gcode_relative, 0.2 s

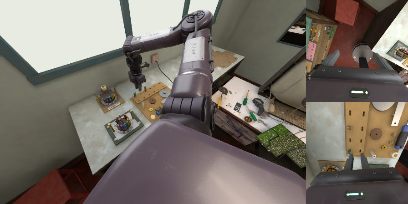R 415 -496 123, 0 2 -100, -96 26 1, 22. L 494 179 336, 0 0 -100, 0 -100 0, 110. Base. Head -63 50. Camera 89 -71 612, 28 -57 -77, -89 -45 0

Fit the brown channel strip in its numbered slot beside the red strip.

T1 G91 G1 X-1.2 Y-47.8 Z-12.6 A0.2 B-0.3 C-4.7 S21.7
